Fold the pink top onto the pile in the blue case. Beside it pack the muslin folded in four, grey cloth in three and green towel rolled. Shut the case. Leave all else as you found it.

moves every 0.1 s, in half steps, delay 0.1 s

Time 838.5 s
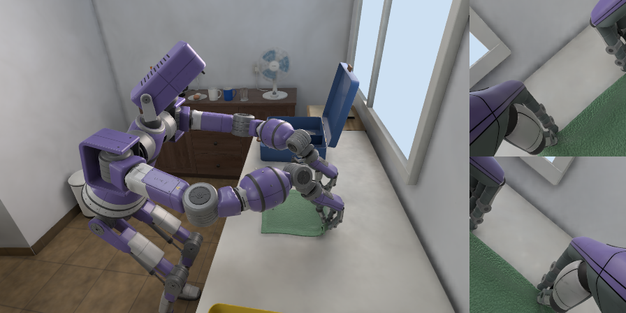C529 R565657416503600500600497493000t516537625i522550626m504549625r487548622e468613391 L573657456503600500406503535000t516460624i523447627m504459621r487453622e499612522

hold
hold
R492500500496502486500 L492500504496498486500
R483500501492502472500 L481500507492498472500
R476500503492500470500e463518451 L475500507492500470500e492518560
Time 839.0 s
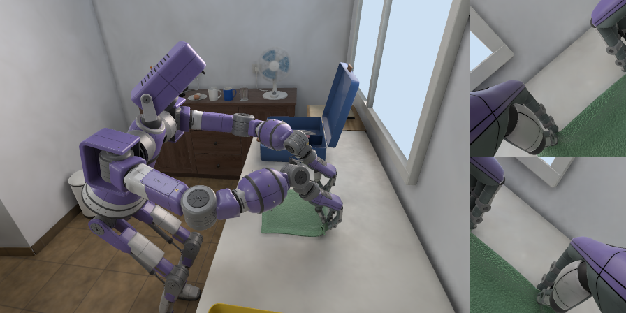C529 R563657416512599497599487493000t516537625i522550626m504549625r487548622e465615387 L572657456513599497407513534000t516460624i523446627m504459621r487453622e499614528

R475500505495500475500 L475500505495500475500
R478502504496500480500 L480500504496500480500
R480504504495500482500 L479502506495500482500
R480504504496500480500 L479504506495500482500
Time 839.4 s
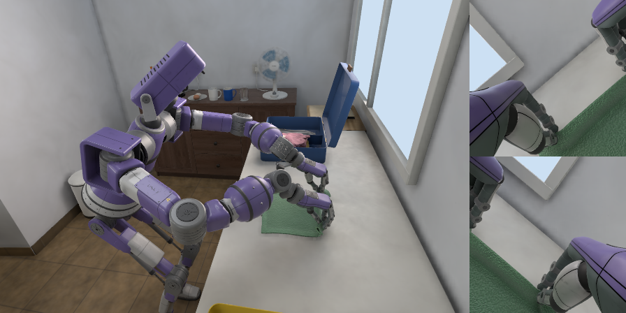C529 R560657417527596494596473493000t516537625i522550626m503549626r487548622e460618381 L568657457527596494410528534000t516459624i523446627m504459621r487453622e497617534

R480506504496500480500 L479506506496500480500
R478508504496500480500 L480510504496500480500
R478508504496500480500 L480510504496500480500
R480508504496500480500 L479508506496500480500
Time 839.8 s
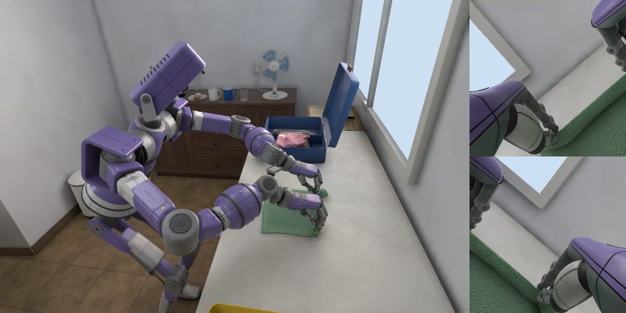C529 R555658418542590490590457494000t516537624i522551626m503549626r487548622e453625376 L564658458542590491416543532000t516459624i523446627m504459621r487453622e494623541

R480510504495500477500 L479508506496500478500
R480510504495500477500 L480510504496500478500e486522517
R480508502496500480500e477522493 L482508505496500480500
R487506502t504537481 L487506502
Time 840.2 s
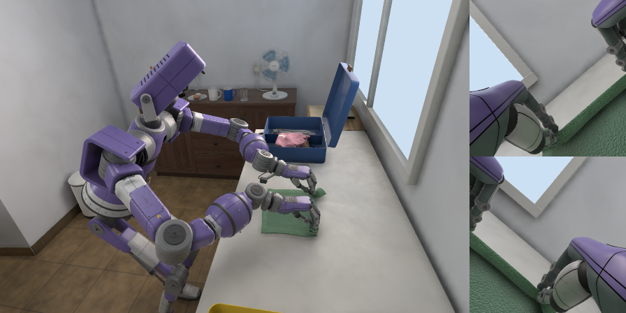C529 R552660419556582488582444496000t516538624i522551626m503550626r487548622e448631375 L560659459556582488423556531000t516459624i523446627m504459621r487453622e491628544

L496504501499500496500
L500500500
hold
hold
hold
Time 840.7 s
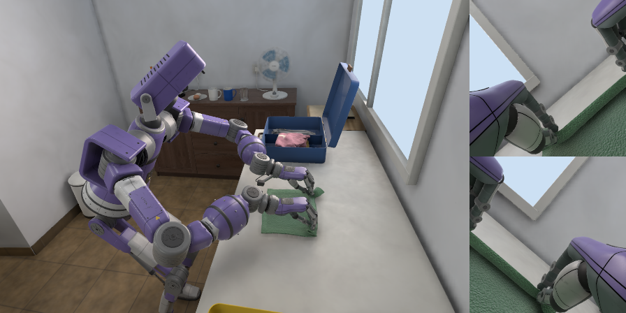C529 R551660419557581487582442496000t516538624i522551626m503550626r487548622e448631374 L560660459557581488425558530000t516459624i523446627m504459621r487453622e490629545

R503498499502500513500t504535483i497477489 L502500501502500513500t503469483i495527487m501501499r500499500
R503498499505500525500t501520491i498490495m501500497r500508501 L502500501504500526500t501483492i497513495m500493502r500492501
R502496501506498527500t499496499i499510500m501512500r500516501 L500498500506502529500t500506499i498493499m499477504r498476502
R498500499505498523500t499482500i500520500m500521500r499521500 L497500501505502525500t499521501i499483500m499474504r499478500
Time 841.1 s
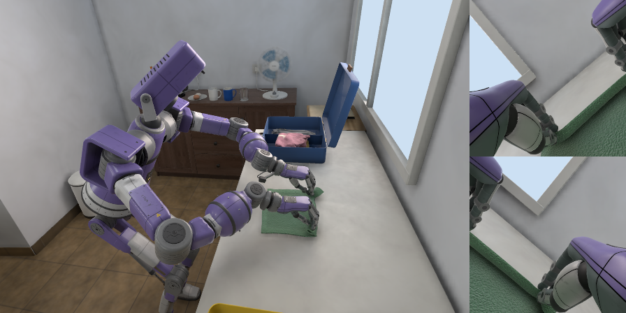C529 R551660419548587489587452495000t515538624i521553626m504552625r487552623e449628375 L560660459548587489418548532000t515459623i522445627m505455622r487448622e492626544

R498500499503500518500t500479501i500519500m500518500r501515499 L499500502505500518500t500525501i499481499m500475503r501486499
R497500501502500513500i500515499m500514500r501509499 L498500499504500514500t500517501i499483497m500485500r502492498
R499500504503500511500t500495500i500506499m500506500r501506499 L498500499503500511500t500505500i499490497m500492500
R497502501503500509500i500501500 L498500499501500509500i499494498m500496500
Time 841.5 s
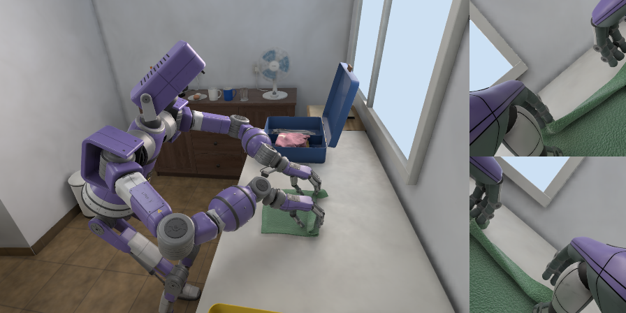C529 R550660419536593492593464494041t515519625i521574625m504574625r488572622e452624375 L559660459535593492413536533042t515481624i521423624m504425625r488427621e494622543

R497502501501500509500t500501500 L498500499501500509500
R498500499502500507500r500501500 L497500501502500507500i500501500m500501500
R497500501502500507500 L497502501501500504500
L497502501501500504500i501503501m500502500
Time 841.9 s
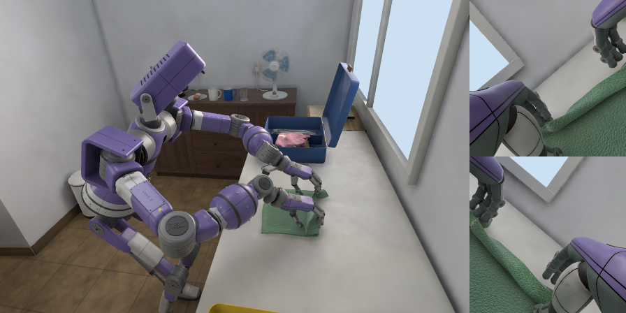C529 R549661419531595493595469494040t515519625i521574626m504574625r488574621e453623375 L558661459531595493411531534042t515480624i520421624m504425625r488426621e494621542

R498502499501500504500 L497502501501500504500i501504501
R498502499501500504500 L498500499501500504500i500504501
Li500503501
L500500500
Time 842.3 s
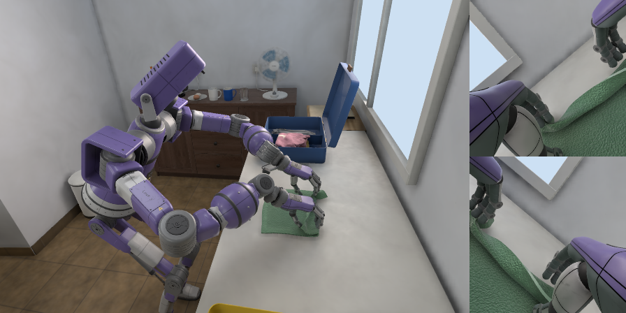C529 R549661419528596494596471494040t515520625i521574626m504574625r488574621e453622375 L558661460528596493410529534040t515480624i521425625m504426625r488426621e494621542

hold
hold
R497484501501500504500t500505500i500496500m500495500r500496500 L498484499501500504500t500495500i500505500m500505500r500504500
R493470502501500509500t500510499i500494499m500497500e508474496 L496468501503500509500
R484460505503500511500t500502500i500497500r500499500e507466492 L484460503505500512500i500503500m500501500r500506500e510466501
